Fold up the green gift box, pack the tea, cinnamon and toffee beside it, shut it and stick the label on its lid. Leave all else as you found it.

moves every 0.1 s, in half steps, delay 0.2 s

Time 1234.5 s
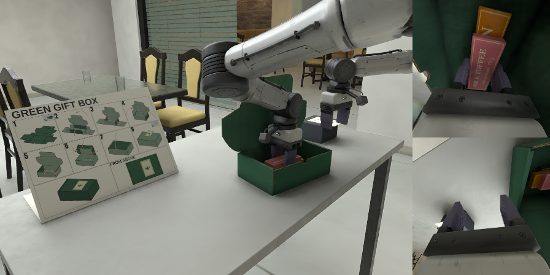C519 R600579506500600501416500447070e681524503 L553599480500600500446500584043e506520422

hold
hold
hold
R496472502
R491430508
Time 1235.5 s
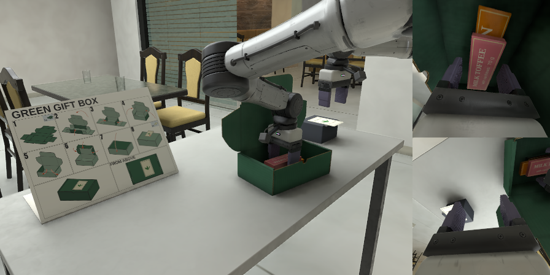C519 R597559508500600501416500446070e680516506 L553599480500600500446500584070e506520422

R449406529 L458440459507500488500
R437420521 L437472434510500483500
R422434508 L428488422511500481500
R409454492 L427500424511500481500
R401478477 L429504428511500481500e448486385
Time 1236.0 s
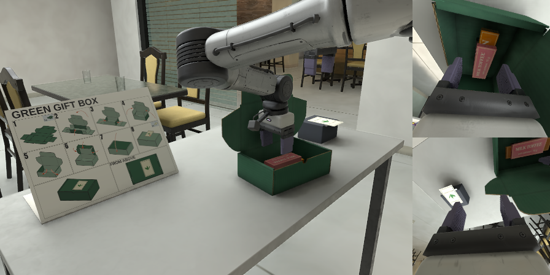C519 R585535514500600500416500446070e667503509 L544585471509599506446499584070e494512411

R400500464 L449520445508500486500
R401508459 L474540471503500492500
R408508462502500501500 L495540494
R424504469 L502522501501500498500
R447504478
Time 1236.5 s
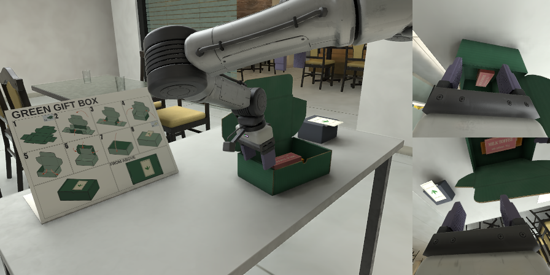C519 R559531507501600500416500446070e642499504 L531590457520597513446500584070e483511387

hold
hold
hold
hold
R500500500
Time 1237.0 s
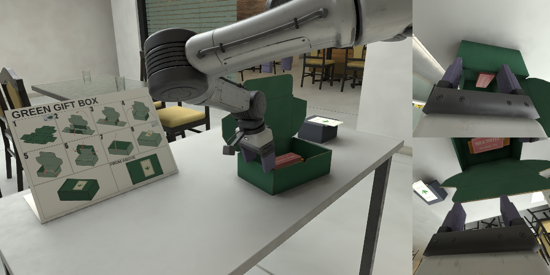C519 R550532503500600500416500446070e631499499 L532590458521597514446500584070e484512387

R501502498
R504512498
R506520495e508506503
R510518490
R513508482
R514506478
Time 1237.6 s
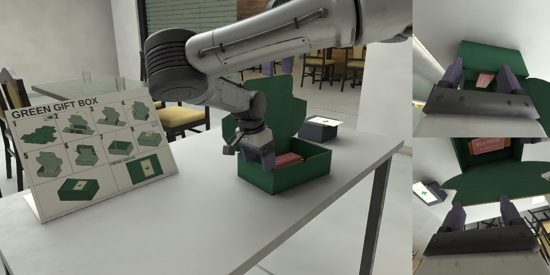C519 R551534503500600500416500446070e632500499 L531590458521597514446500584070e484512387

R516508475
R519512471
R522518467
R524528461
R528538456
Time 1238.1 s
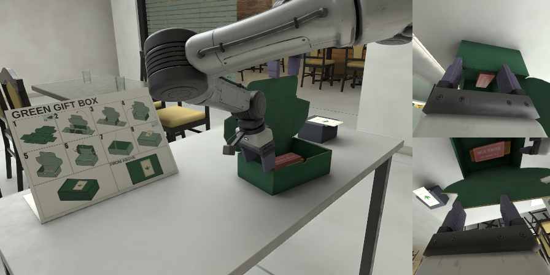C519 R555535496499600501416500446070e635502501 L531590458521597514446500584070e484512387

R526550457
R522562464
R517564473
R511560481e514528498
R505558489
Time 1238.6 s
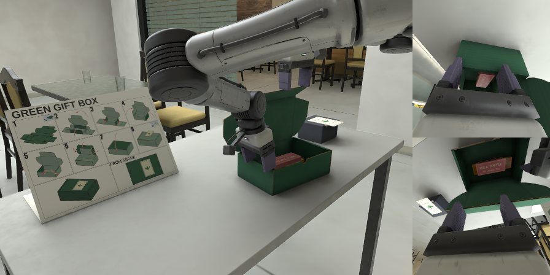C519 R561544487500600501416500446070e640508502 L532590458521597514446500584070e484512387

R500554500
R494552508
R494544508
R505514489
R520480470
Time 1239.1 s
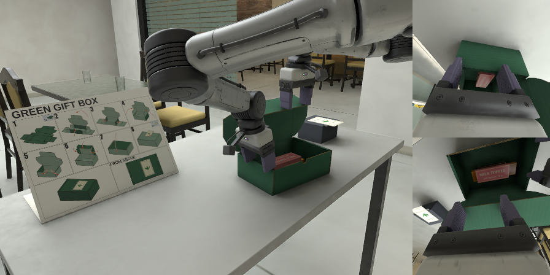C519 R561557486500600500416500446070e642515500 L531590458521597514446500584070e484512387

R533464465
R544468478
R564480510
R582490540 L497500500500498503500
R591496555 L481470499504490501500
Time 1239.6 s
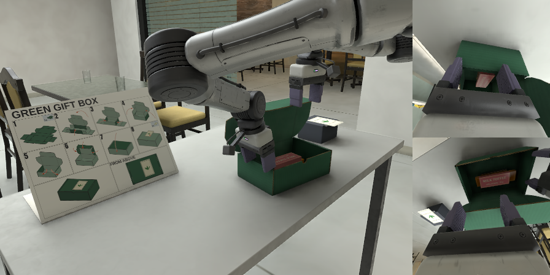C519 R569552480500600501416500446070e646515502 L531590458521597514446500584070e484512387

R591498555e600488519 L462444494510480497500
R583502559503500502500e599486513 L432444487518468493500
R576510566508500506500e597490507 L416466483524458491500
R565522577516498512500 L411478479525452489500
R548534587523498519500 L411478482526452489500
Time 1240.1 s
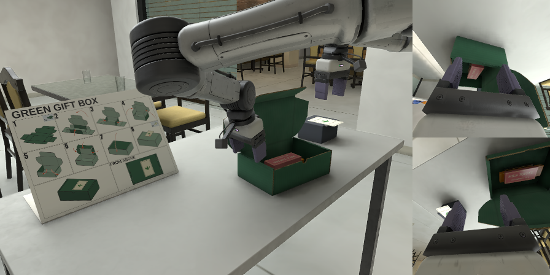C519 R591552495498600502416500446070e670513507 L522581456521594526432494573070e480508378

R530542594528498523500 L410478491527452490500
R519546596533498526500 L411480499527452490500
R508544598534498528500 L418486517527452490500
R496542596534496528500 L426488537527452490500
R477538595534496528500e511524488 L435490561527452490500
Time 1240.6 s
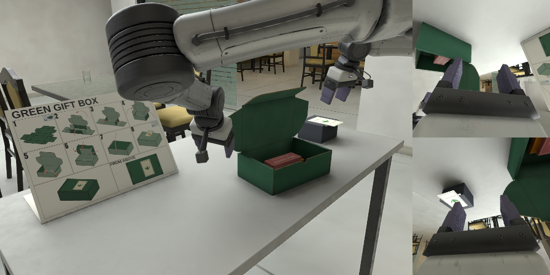C519 R601561518479595524417496444070e691515505 L499575453511583555407489536070e479505356

R461534593536498529500e492528491 L440494575527454490500
R446530590535498530500e476534492 L444496583527454490500
R440528582533498529500 L448498584527452490500
R426522560534496528500 L469496586527450490500
R420514535531498525500 L491496583526452492500
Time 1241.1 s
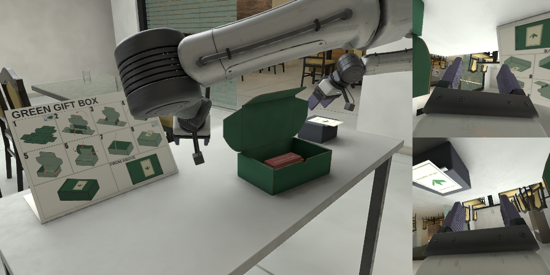C519 R595570540459578547420494441070e693522502 L484574468494569572400494497070e480512359

R423508510525498523500 L512498575523456492500e537578554
R437502501520498517500 L521498560519464494500
R462500497 L518498536512480497500
R484500498504500505500
hold
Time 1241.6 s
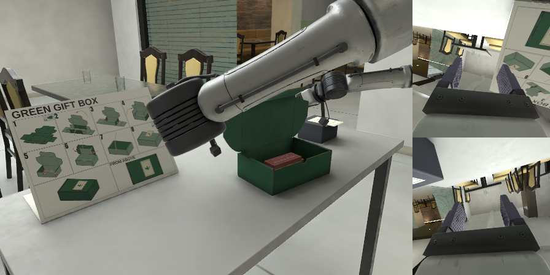C519 R576573548444554563423493437070e680534498 L482573489467553578410507457070e488530372

L500500500500500500500
hold
hold
R499496492503500502500 L508498499503500502500
R495490479509500504500 L521492495508500506500
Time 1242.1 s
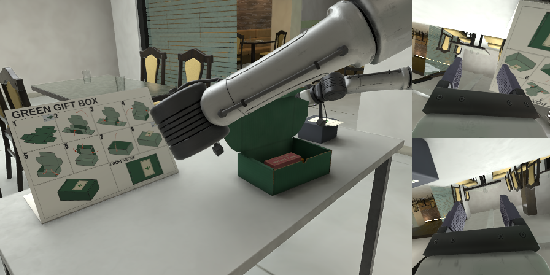C519 R575573548443553563423493437070e679535497 L482573489467553578410508457070e489532374

R496490475509500504500 L526492492508500506500
R501496478505500504500 L520496490505500504500
R504500481 L515500489
R508502476e511504495 L519500484
R510502470501502498500e512504497 L524502478500498500500
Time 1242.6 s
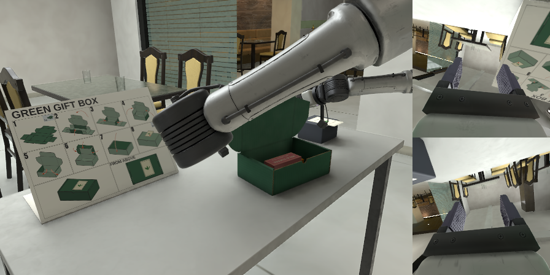C519 R575572544442548565423494436070e681538496 L486571488465548581410507457070e490535371

R513502465501504498500e513508492 L525502473499496502500
R511502461501508498500e508516489 L530502473499492502500
R508502456502510497500e502518487 L536500474498490503500
R501502451502510497500e494520488 L543502479498490503500
R496500455502510494500 L543500485498488503500
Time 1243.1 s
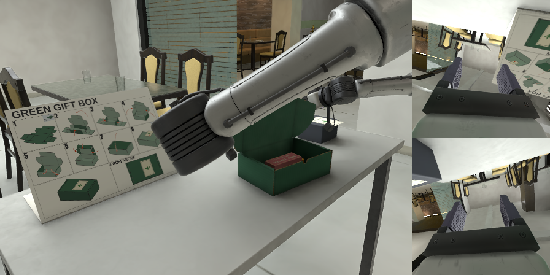C519 R578572537443548567422495437070e685539494 L491572482464548580410506456070e490536366

R488500459502510494500 L545500493498490503500
R481500461502508497500 L543500502498492503500
R478502466501506498500 L537502507
R478504476 L530502510
R480502483 L524502511
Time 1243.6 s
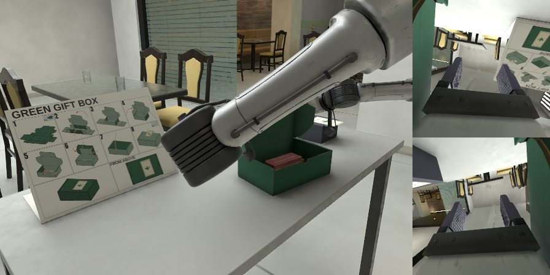C519 R577572526449548571418498443070e682543491 L502572479457548576413503450070e494541367

R484502488 L521502513
R487500491 L513502509
L510502507
R490500493
hold
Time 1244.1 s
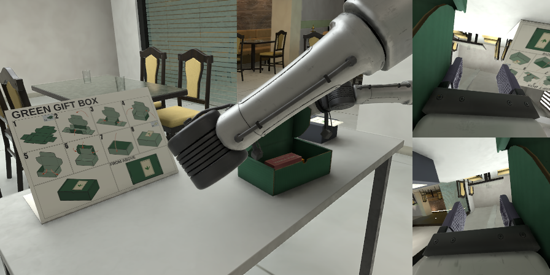C519 R573572522451548572417499444069e678546490 L507572480456548576414502449069e496543370

hold
R500504480503500502500 L518504493503498502500e504506498
R508508466505500504500 L525508479505498504500e507510488
R515512456505500504500 L533514469505500504500e510514480
R517516450506498502500 L538518466505500504500e511516478
R517516450510496497500 L537518463503504510500
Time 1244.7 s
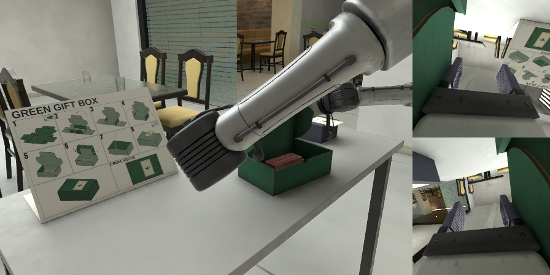C519 R575572520450546574417499444069e679547489 L508572478455546577414502449069e496544368

R516518452513492492500 L534518463498508516500
R516520455519486484500e512502497 L532520466494512525500
R514520461525484476500e509496502 L531520468490514530500
R511518468529486474500e500498503 L525518476488514536500
R506520472530488473500 L521520481487514538500
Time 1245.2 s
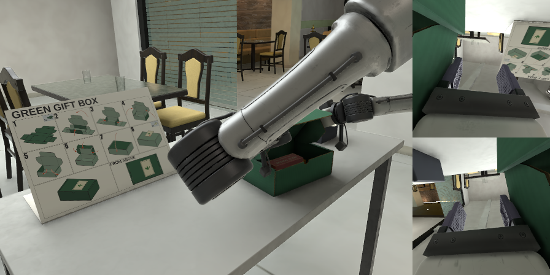C519 R581576511447539575421511439069e685549486 L514576469454539580412490454070e497545361

R505522474530488470500 L521522485486512539500
R499522477528488469500 L519522491484510538500
R494520481527490470500 L517520497486508537500
R492518484525494473500 L514518501488506533500
R491512488517498483500 L512512504491502523500
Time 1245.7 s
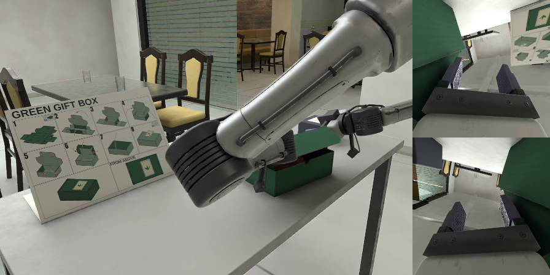C519 R584581506444533576436542435069e688548487 L517581464455533583414459470070e496544358

R490506493
hold
L505502506
R494500498 L502500504500498500525
R510498510496502502500e508490506 L488496493498500499500e488484496
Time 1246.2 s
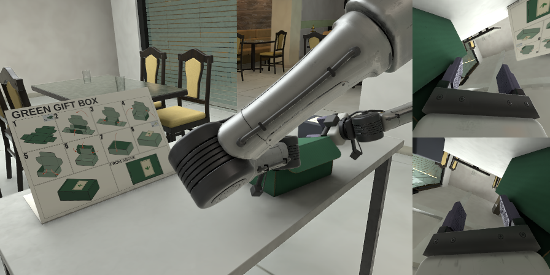C519 R584583505445531578442554439069e686548487 L518583463452531582420446474070e497545359

R525496523490502503500 L470488483493504500500
R524502538473506510500 L467480478474514498500
R513512539455510517500 L476474482457526498500
R500516540446512522500 L484468488450532498500
R496518536445510521500e509482512 L487466491448534496500
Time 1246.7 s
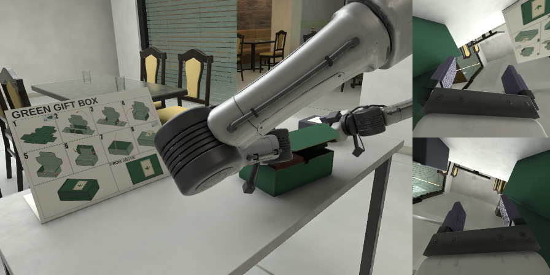C519 R588583510446538575438543434070e690545489 L513580460458542581418445486094e492539357

R495520534441508519500e504476518 L493468492446534495500
R491520533442508515500e497472520 L495468494446532495500
R486524532441506509500e488470523 L496466499445532497500
R480526527439502505500e476462529 L497466500445532497500
R477528521441496499500e464456536 L500466503448532496500
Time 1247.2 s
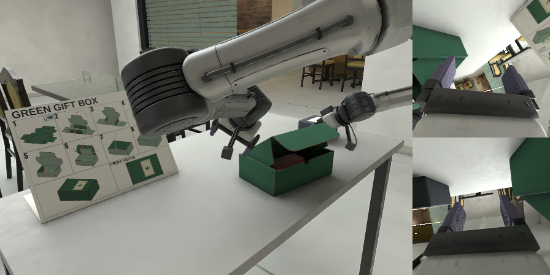C519 R586588519444563554429496430070e692541492 L511571458481576562420452535094e482518359

R475526517445494494500 L502466504451532496500
R472528514447492491500e443470523 L505464504452530494500
R468526513448490489500e438500504 L509462504452530494500
R457528501448490489500e423522490 L526460512455528497500
R442530485452490492500 L551456525460524498500
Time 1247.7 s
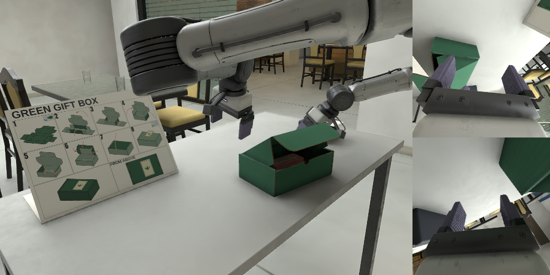C519 R580595525445582515430465438070e682531499 L511562459497597525434479572094e479507371

R435524470465492494500 L580458536471516499500
R447514461482496497500 L598468542487508501500
R469508465 L610482539499502502500e535498590
R491504478 L618492535505500504500
L620498533508500503500
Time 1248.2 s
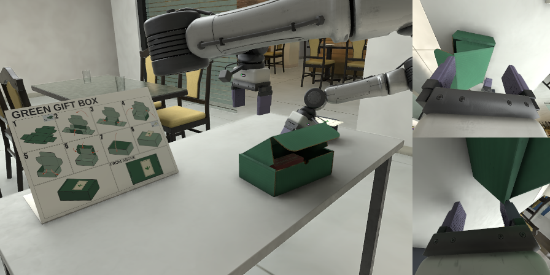C519 R566601519449585486432451446070e662536496 L528552466500600501446499584094e484504395

L618500532508500503500
R500500500 L616500528508500503500
L616502528506500505500
L605502525505500504500
L588500522504500501500
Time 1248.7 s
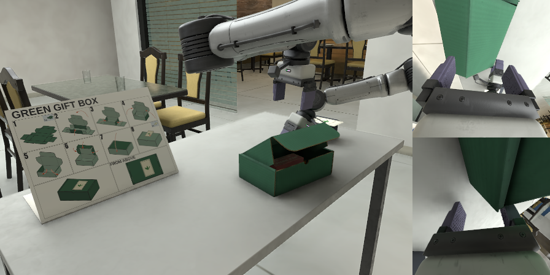C519 R565601518450585486432451446070e661536495 L559551474496600506446493584094e496506417

L559500514504500501500
L527500507
hold
L497500500
hold
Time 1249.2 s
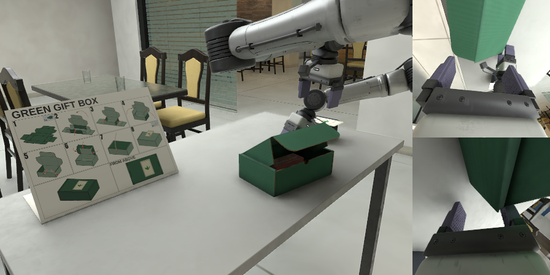C519 R565601518450585486432451446070e661536495 L575552479494599509446489584094e509508430

hold
R502500494 L502538494497500498500e501514496
R503500490 L504574491492500497500
R504502491 L504590488491500496500
L504580491492500494500
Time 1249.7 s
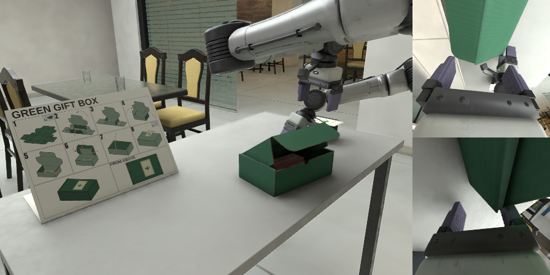C519 R565601517450585486432451446070e661536495 L575557478495600508446491584094e509509430

L498564499
L494546508
L491536513
L490532517
L487530521
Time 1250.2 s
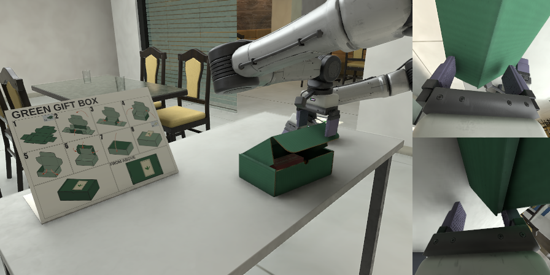C519 R566601516450585486432451446070e662537495 L575574478498600503446496584094e511519427

L486528522
L485522524
L485518524
L490520517
L494524508
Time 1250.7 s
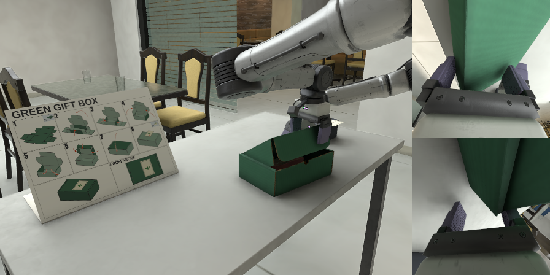C519 R566601516450585486432451446070e662537495 L572580483499600503446497584094e512522427

L501522498
L503516492503500502500
L504510491513500509500
R501500498 L508508486524500515500
L519498471527500517500
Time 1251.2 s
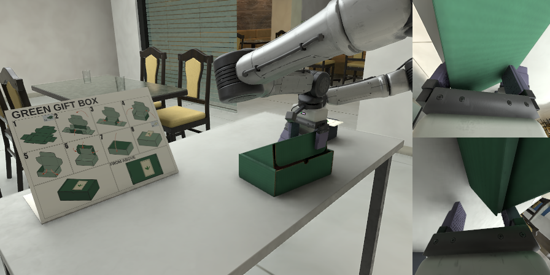C519 R566601517450585486432451446070e662537495 L571585484497600505446494584094e513524427

L525492459521500513500e495500496
L523508465502500501500
L513528479484500488500
L507536490475500484500
L504534495476500485500
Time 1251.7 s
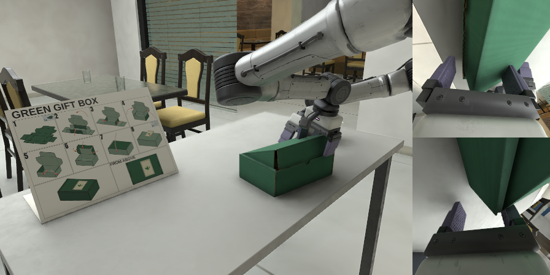C519 R566601516450585486432451446070e662537495 L576586477489598518447479582094e513525426

L501524498483500490500
L500516500489500492500
L499508502494500495500
hold
hold
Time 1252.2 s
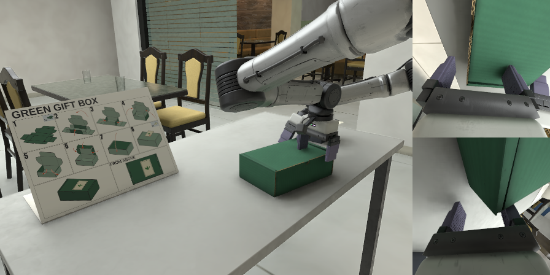C519 R566601516450585486432451446070e662537495 L576591475499600503446496584094e514528425

R515468523500500500460 L498476499
R532436544501498498460 L493444500
R551414552507496498460 L472434501
R560416539515492496500e566446531 L448452499
R570436527531486495500e577446527 L427476491
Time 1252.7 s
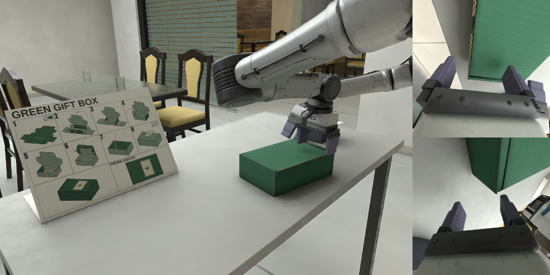C519 R570593522450586487432452445070e665534498 L575584475499600503446497584094e512526425

R575458520544478490467 L420492491497500498500
R573476522551474488500 L416498493
R567484520553474489500 L418498494
R566492519553474489500 L416498493
R565492516554474488500 L417498491e464478461
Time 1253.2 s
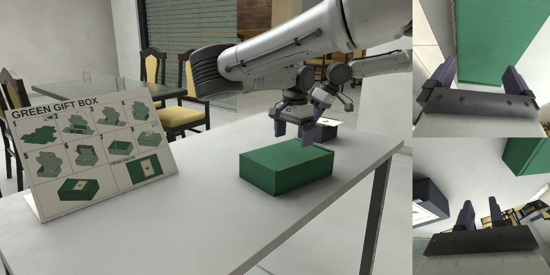C519 R588580529457590510440480422027e684521504 L556579474500600501446499584094e501520416

R564490517555474489500 L417498491
R563488519554474490500 L418498494
R564490517553474489500 L425498494497502500500
R565488516554474488500 L435498494
R564488517554474488500 L462498497500500500500
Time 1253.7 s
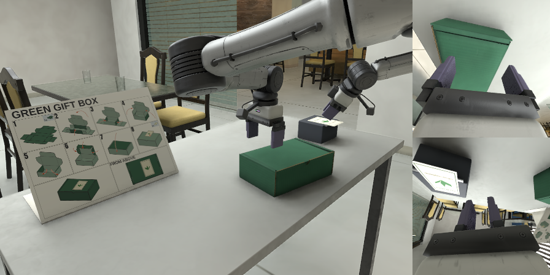C519 R605577533459581542461526412026e700518502 L534579472500600501446499584094e492515405

R563488516555474489500 L486500499
R561488515555474489500e560494472
R558490515554474490500
R547500514554474490500
R537514510554474487500
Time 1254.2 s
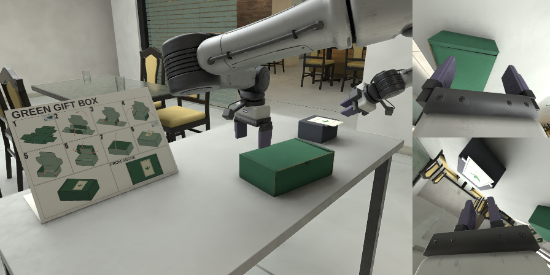C519 R620574537454561565483565426026e716516495 L528578471500600501446500584094e489514401

R522528507555474489500
R511540505555474489500
R502550501553474489500
R496550499549476491500e482546487
R497532498531484495500
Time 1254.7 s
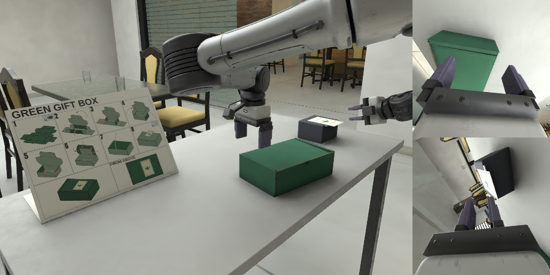C519 R628580540441529575506595469026e724523488 L528578471500600501446500584094e489514401

R498510499514494498500
hold
L500500500
hold
hold
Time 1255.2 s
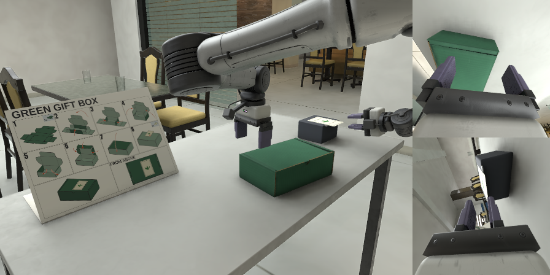C519 R628586539435517574511599488026e721529486 L528578471500600501446500584094e489514401

hold
L498500499
hold
hold
hold
R489514514508500509500
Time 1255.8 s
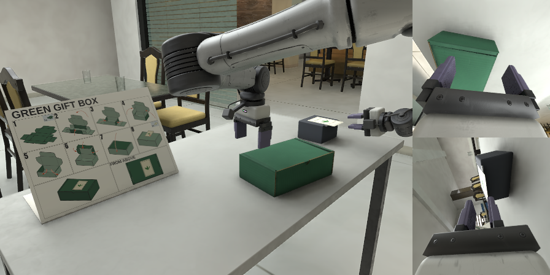C519 R628586539435517574511599488026e721529486 L527578471500600501446500584094e489514401

R479526529517498515500
R470530535518498516500
R470520535515500513500
R470512535508500509500 L502500501
R471506533
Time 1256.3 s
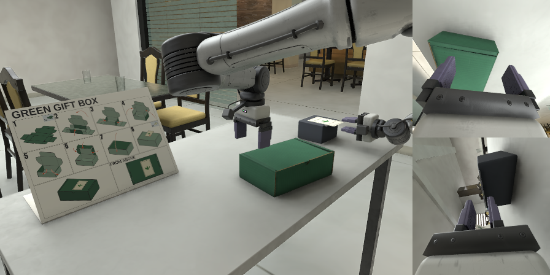C519 R624590545433503574502600498026e714536486 L527578471500600501446500584094e489514401

R481500523
hold
hold
hold
R500500500500500500474
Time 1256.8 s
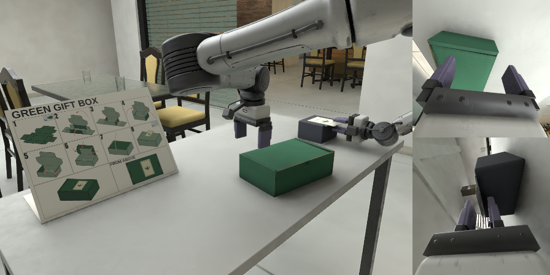C519 R619591550433500574500600500026e706540488 L527578471500600501446500584094e489514401

hold
hold
R500500500
hold
hold
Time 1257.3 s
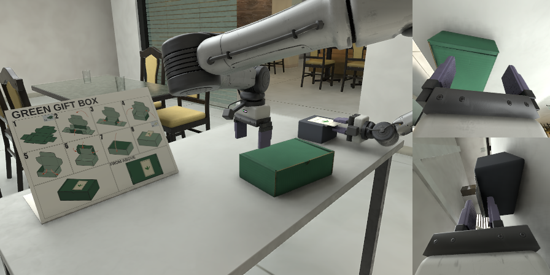C519 R619591550433500574500600500021e706540488 L528578471500600501446500584094e489514401

hold
hold
hold
hold
R502480497 L500500500500500500460
R504458495 L500500500500500500460
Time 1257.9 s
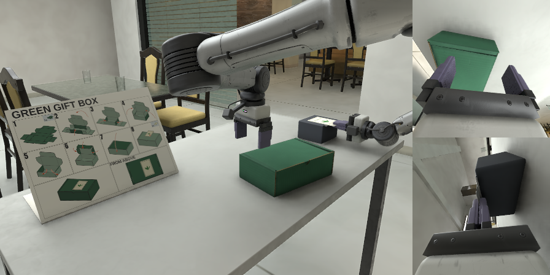C519 R619591550433499574500600501000e706540488 L528578471500600501446500584094e489514401

R506436492498500496500e537460510 L501500498500500500460
R506432489496500495500
R489432475492500494500 L499500502500500500460
R470440453492502494500 L499500502500500500460
R449466430494504495500 L500500500500500500460
